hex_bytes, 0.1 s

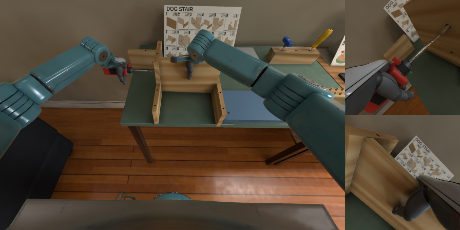R 78 431 523, 0 100 2, 5 -2 100, 11, tips 16 23 124, 21 49 125, 5 50 125. L -235 469 530, 0 100 -6, -7 -6 -100, 0, tips 20 -24 126, 20 -37 102, 5 -34 91. Base. Camera 1366, 0 83 56, 100 0 0

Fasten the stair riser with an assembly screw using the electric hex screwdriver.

800800800800800800FFF800800800800800800800800800800800800800800800FFF800800800800800800800800800800800800
